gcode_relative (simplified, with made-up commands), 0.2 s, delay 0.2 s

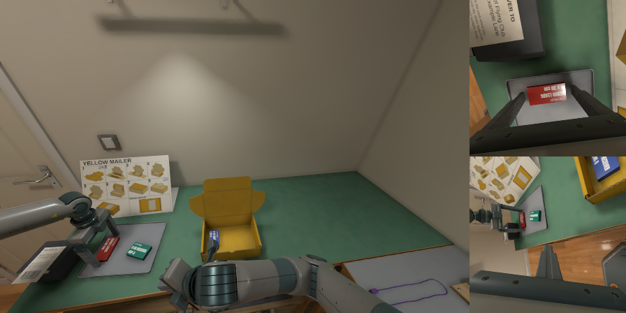R 350 205 121, 25 67 -69, -25 -65 -72, 0. L 521 526 19, 0 0 -100, 100 6 0, 120. Base. Camera 145 2 685, 86 -2 -52, -2 -100 0

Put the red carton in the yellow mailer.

T2 G91 G1 X0.0 Y0.0 Z0.0 A0.0 B0.0 C0.0 S83.3
